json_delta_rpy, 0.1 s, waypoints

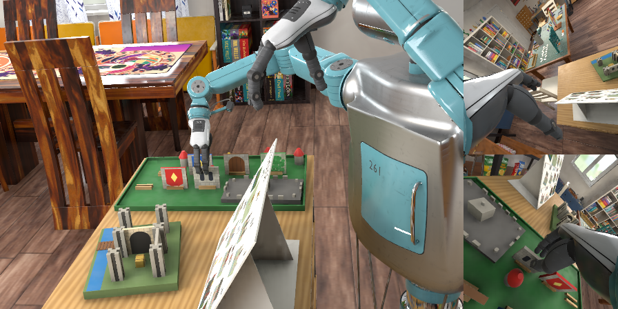R 333 -547 73, 0 0 -100, 56 83 0, 17, tips 15 32 125, 21 63 126, 4 64 125. L 434 98 474, 0 0 -100, -100 0 0, 96, tips 15 12 123, 21 -106 124, 4 -106 125. Base. Camera 859 812 734, -38 -84 -40, -89 44 -8

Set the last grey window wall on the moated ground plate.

{"right": {"position": {"x": 0.1, "y": 1.0, "z": -11.0}, "rotation": {"roll": 0.0, "pitch": -0.1, "yaw": 0.1}, "grip": 0.06, "thumb": {"thumb_x": 0.0, "thumb_y": 6.0, "thumb_z": 0.0}, "index": {"index_x": 0.0, "index_y": -7.0, "index_z": 0.0}, "middle": {"middle_x": 0.0, "middle_y": -5.0, "middle_z": 0.0}}, "left": {"position": {"x": -0.1, "y": 0.1, "z": 0.5}, "rotation": {"roll": 0.0, "pitch": -0.1, "yaw": 0.0}}, "base": {"forward": -0.1, "left": -0.2, "turn_left": 0.0}}
